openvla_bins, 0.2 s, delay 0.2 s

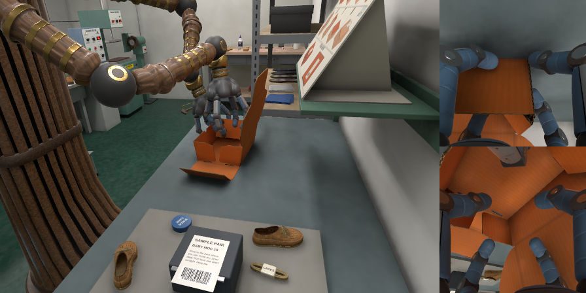R 35 -76 1019, 18 96 24, 89 -5 -46, 85, tips 0 -53 179, 54 0 179, 0 52 179, -55 0 179. L -3 -62 1190, 43 86 28, -39 -10 92, 69, tips 0 43 177, 41 0 176, 1 -45 177, -43 2 176. Base. Camera 500, -4 -90 -44

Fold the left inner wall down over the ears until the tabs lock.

133 119 139 144 147 140 113 128 128 128 128 128 128 128 128 128 128 128 128 128 128 128 128 128 128 63 128 126 127 127 128 128 128 130 127 130 128 127 128 128 128
